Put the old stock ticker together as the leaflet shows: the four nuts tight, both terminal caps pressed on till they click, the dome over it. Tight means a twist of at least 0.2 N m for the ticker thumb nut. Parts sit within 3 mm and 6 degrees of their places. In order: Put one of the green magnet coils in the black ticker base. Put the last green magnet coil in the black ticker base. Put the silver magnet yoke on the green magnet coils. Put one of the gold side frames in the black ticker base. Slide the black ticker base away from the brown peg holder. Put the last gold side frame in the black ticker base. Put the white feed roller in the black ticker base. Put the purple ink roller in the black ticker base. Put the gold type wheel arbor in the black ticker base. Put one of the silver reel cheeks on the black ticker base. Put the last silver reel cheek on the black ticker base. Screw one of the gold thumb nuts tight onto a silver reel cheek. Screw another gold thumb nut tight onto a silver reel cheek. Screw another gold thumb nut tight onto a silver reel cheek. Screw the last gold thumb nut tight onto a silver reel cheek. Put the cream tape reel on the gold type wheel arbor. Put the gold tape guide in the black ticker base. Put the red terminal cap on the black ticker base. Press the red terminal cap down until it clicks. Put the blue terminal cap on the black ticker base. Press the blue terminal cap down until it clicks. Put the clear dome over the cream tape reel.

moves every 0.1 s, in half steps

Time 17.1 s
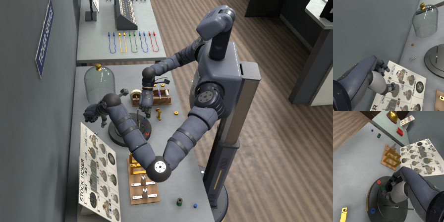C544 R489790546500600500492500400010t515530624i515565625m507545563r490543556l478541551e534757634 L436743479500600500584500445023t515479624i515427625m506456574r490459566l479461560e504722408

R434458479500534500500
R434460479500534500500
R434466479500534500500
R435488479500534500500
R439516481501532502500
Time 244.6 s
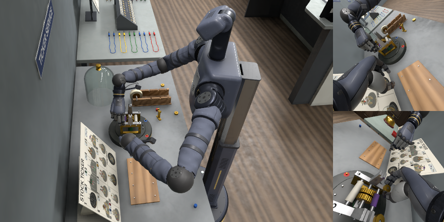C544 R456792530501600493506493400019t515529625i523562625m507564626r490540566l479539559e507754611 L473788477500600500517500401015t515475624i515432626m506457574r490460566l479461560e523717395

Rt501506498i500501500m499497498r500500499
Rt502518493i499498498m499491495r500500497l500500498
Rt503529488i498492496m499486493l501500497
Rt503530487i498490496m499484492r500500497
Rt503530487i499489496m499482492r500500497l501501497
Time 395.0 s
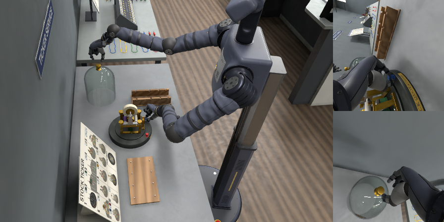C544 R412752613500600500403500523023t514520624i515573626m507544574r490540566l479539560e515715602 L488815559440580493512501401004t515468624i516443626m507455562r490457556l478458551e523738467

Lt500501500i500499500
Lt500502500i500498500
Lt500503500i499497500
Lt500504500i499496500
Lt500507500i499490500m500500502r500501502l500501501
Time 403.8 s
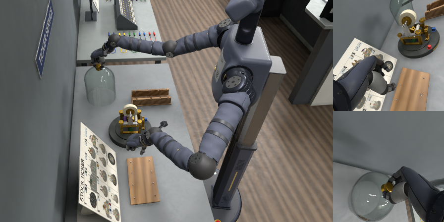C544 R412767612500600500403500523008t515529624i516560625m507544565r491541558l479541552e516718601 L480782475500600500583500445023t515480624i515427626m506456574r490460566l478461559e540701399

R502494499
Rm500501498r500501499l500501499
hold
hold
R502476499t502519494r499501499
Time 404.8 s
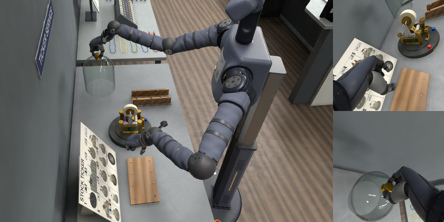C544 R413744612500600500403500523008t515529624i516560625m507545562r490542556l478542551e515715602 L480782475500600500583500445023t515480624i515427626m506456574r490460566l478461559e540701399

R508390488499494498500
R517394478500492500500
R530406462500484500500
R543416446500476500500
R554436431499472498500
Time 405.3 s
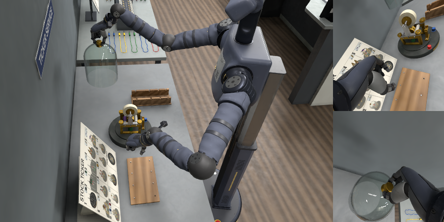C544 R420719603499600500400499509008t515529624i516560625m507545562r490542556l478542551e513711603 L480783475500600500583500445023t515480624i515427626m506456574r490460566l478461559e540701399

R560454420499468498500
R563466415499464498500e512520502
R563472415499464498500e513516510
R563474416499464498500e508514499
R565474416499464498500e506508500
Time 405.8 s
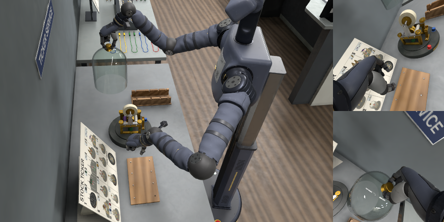C544 R437711580499600501403499476008t515529624i516560625m507545562r490542556l478542551e515716603 L480782475500600500583500444023t515480624i515427626m506456574r490460566l478461559e540701399

R565472414499464498500e503502503
R565474416499464498500e499500496
R563474416499464498500e495492504
R563472415499464498500e494478517
R563472415499464498500e490466523
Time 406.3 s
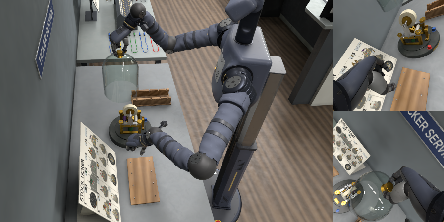C544 R454704557499600501416500445008t515529624i516560625m507545562r490542556l478542551e515714604 L480782475500600500583500445023t515480624i515427626m506456574r490460566l478461559e540701399

R563474416497464499500e490464523
R558490425497468497500e493472520
R549508435497474497500e497490508
R529524460499484498500t503518494i502483494r500501500e504510500
R511528485
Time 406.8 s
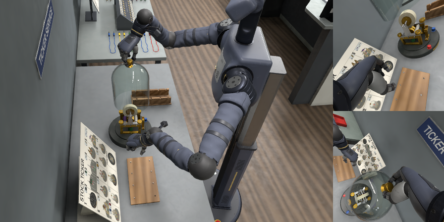C544 R466705541499600501431500427009t516529624i515560625m507545562r490543556l478542551e514710608 L480782475500600500583500445023t515480624i515427626m506456574r490460566l478461559e540701399

R503518497497498499500
hold
hold
hold
hold
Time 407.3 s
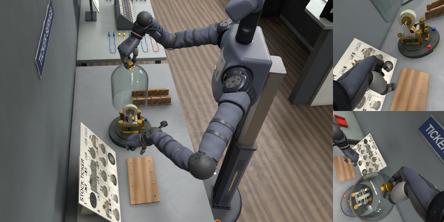C544 R466707541500600500432500427008t517529624i515561625m507545562r490543556l478542551e515711608 L480782475500600500583500445023t515480624i515427626m506456574r490460566l478461559e540701399

hold
hold
R500498500
hold
hold
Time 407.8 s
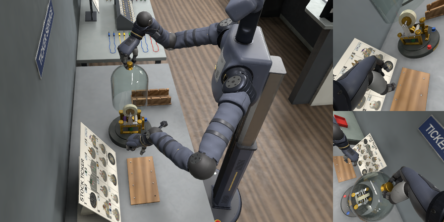C544 R466707541500600500432500427008t517529624i515561625m507545562r490543556l478542551e515712608 L480782475500600500583500444023t515480624i515427626m506456574r490460566l478461559e540701399

hold
R502512499t500518494i503483494
R503530501
R501546502
R501556502498500501500
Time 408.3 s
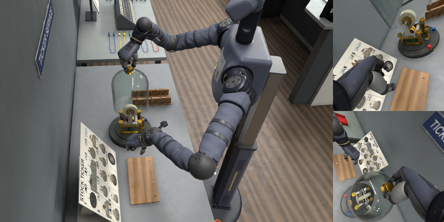C544 R465716541500600500432500427008t515530624i516561625m507545562r490543556l478542551e517715609 L480782475500600500583500445023t515480624i515427626m506456574r490460566l478461559e540701399

R501568502
R501574502
R502574499
R502574499
R503572501
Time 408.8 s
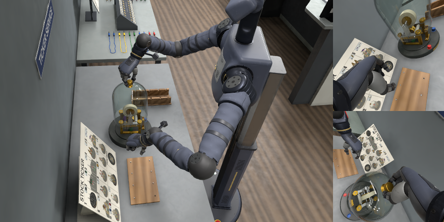C544 R466737541500600499432499427008t515529624i516561625m507545562r490543556l478542551e526726612 L480782475500600500583500445023t515480624i515427626m506456574r490460566l478461559e540701399

R503568501
R500554500
R502540499
R502532499
R502530499
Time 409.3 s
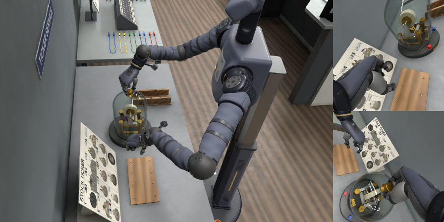C544 R466751541500600499432499427008t515530624i516561625m507545562r490543556l478542551e532732612 L480782475500600500583500445023t515480624i515427626m506456574r490460566l478461559e540701399

R503528501
R501522502
R501512502
hold
hold
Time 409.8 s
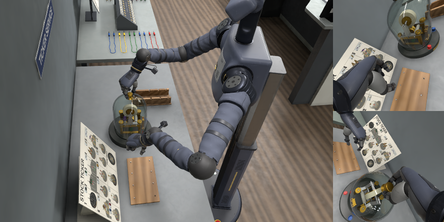C544 R465756541500600499432499427008t515530624i516561625m507545562r490543556l478542551e535734612 L480782475500600500583500445023t515480624i515427626m506456574r490460566l478461559e540701399

hold
R502502499
R502508499
R502510499
R502508499
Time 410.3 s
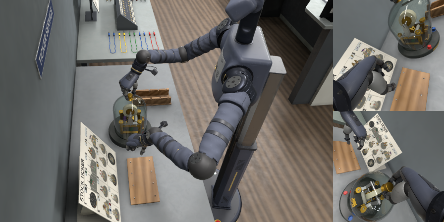C544 R466757541500600499432499427008t515530624i516561625m507545562r490543556l478542551e535734612 L480782475500600500583500445023t515480624i515427626m506456574r490460566l478461559e540701399

R502508499
R502508499
R500504500
hold
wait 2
R500504500t501509498i501491498
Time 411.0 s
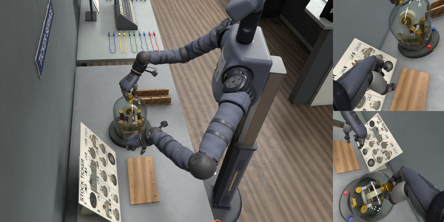C544 R466759541500600499432499427008t515529624i516560625m507545562r490543556l478542551e536735612 L480782475500600500583500445023t515480624i515427626m506456574r490460566l478461559e540701399

Rt500501500i500500501
Rt500499500i500502500
Rt500498500i500503500
Rt500497499i500504499
Rt500493500i500511500m500500502r500499502l500499501
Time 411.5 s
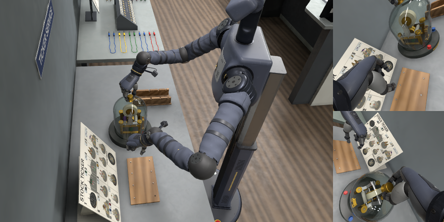C544 R466760541500600499432499427013t515526624i516563625m507545562r490543556l478542551e536735612 L480782475500600500583500445023t515480624i515427626m506456574r490460566l478461559e540701399

Rt500488500i500517500m500499507r500500504l501497503
Rt500492501i500513500m500499508r500499504l500499504
Ri500505500m499499508l500499503
Ri499500500m499500505r500497504l500501504
R500492500m500500503r500498504l501499504
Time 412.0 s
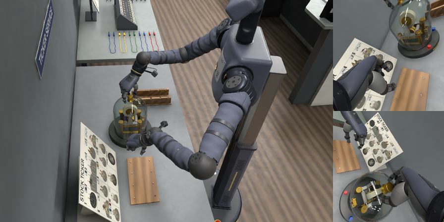C544 R466760541500600499432499427030t515516624i515578625m506544572r490541561l478540556e536735612 L480782475500600500583500445023t515480624i515427626m506456574r490460566l478461559e540701399

R500478500m500500502r500499505l501499504
R500460500r500500502
R500448500r500500502
R509440507
R525438518
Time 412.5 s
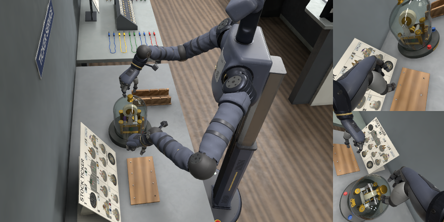C544 R466749541500600499432499427030t515516625i515578625m506544574r490540566l479539560e533732613 L480782475500600500583500445023t515480624i515427626m506456574r490460566l478461559e540701399

R545450536
R564476552
R572496557
R567502553
R553502541
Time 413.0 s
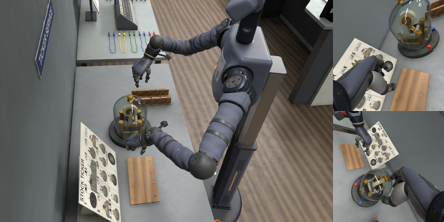C544 R482742554499600499431499427030t515516625i515578625m506544574r490540566l479539560e543731627 L480782475500600500583500444023t515480624i515427626m506456574r490460566l478461559e540701399

R534500525
R518500512
hold
R501502502
hold
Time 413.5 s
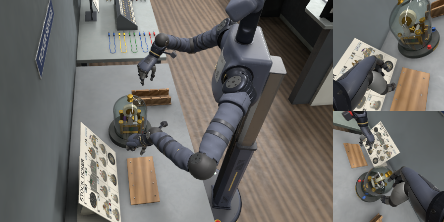C544 R487742558500600499432499427030t515516625i515578625m506544574r490540566l479539560e548730631 L480782475500600500583500445023t515480624i515427626m506456574r490460566l478461559e540701399

hold
hold
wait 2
R498500501
hold
hold
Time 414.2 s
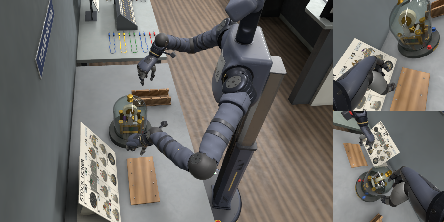C544 R487742558500600499432499427030t515516625i515578625m506544574r490540566l479539560e548730631 L480782475500600500583500445023t515480624i515427626m506456574r490460566l478461559e540701399

hold
hold
hold
hold
hold
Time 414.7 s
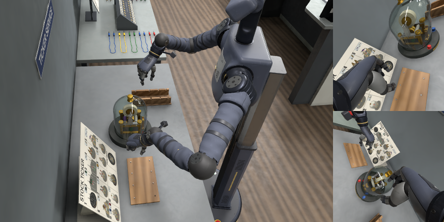C544 R487742558500600499432499427030t515516625i515578625m506544574r490540566l479539560e548730631 L480782475500600500583500445023t515480624i515427626m506456574r490460566l478461559e540701399

hold
hold
hold
hold
hold
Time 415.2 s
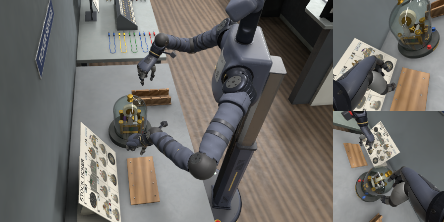C544 R487742558500600499432499427030t515516625i515578625m506544574r490540566l479539560e548730631 L480782475500600500583500445023t515480624i515427626m506456574r490460566l478461559e540701399

done
